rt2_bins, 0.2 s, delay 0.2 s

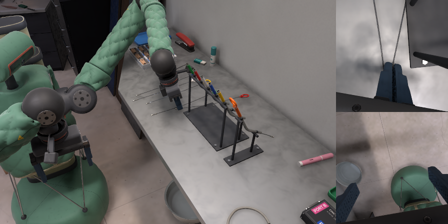R 631 115 116, 0 0 -100, 0 -100 0, 110. L 420 568 15, 9 26 -96, 95 -31 0, 3. Camera 1206 146 710, -70 33 -63, 45 89 -3

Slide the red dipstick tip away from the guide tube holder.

0 128 128 128 128 128 128 0 125 130 133 128 128 124 255
